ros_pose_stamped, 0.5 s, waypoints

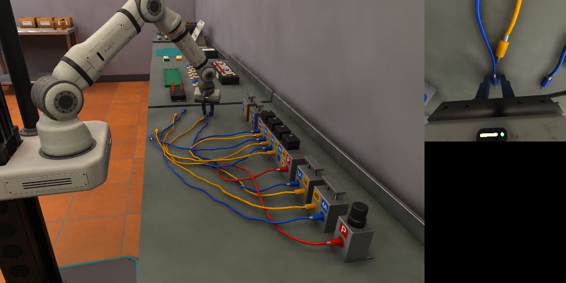R 591 389 866, 12 31 -94, -93 36 0, 24. Base. Camera 303 -938 1377, 20 88 -44, 98 -22 1
pose: {position: {x: 0.5906, y: 0.3889, z: 0.8663}, orientation: {x: -0.558, y: 0.812, z: 0.097, w: 0.139}}
gripper: {position: 0.0240}
base: {forward: 0.0000, left: 0.0000, turn_left: 0.000}

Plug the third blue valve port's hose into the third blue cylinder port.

pose: {position: {x: 0.5907, y: 0.3889, z: 0.8659}, orientation: {x: -0.558, y: 0.813, z: 0.096, w: 0.139}}
gripper: {position: 0.0000}
